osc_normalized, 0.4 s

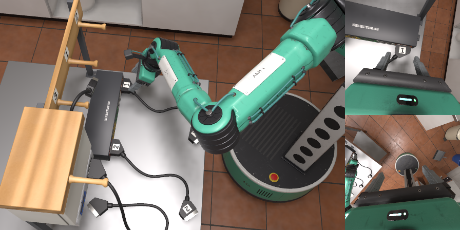R 501 25 548, 0 0 -100, 0 -100 0, 110. L 498 543 80, 40 29 -87, 58 -81 0, 66. Camera -38 1026 1209, 27 -37 -89, -76 -65 4

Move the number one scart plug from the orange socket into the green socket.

[0.000, 0.000, 0.000, 0.000, 0.000, 0.000, -1.00, 0.106, 0.078, -0.251, 0.000, 0.000, 0.000, -0.21]
